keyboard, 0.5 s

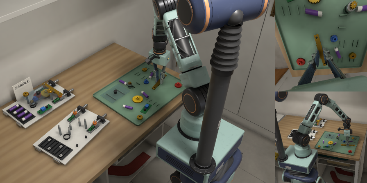R 117 1040 1346, 4 100 5, -86 1 51, 16. Base. Camera 1068, 0 64 77, 100 0 0

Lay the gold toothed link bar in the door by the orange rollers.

> a47 r50 s38 e12 x8
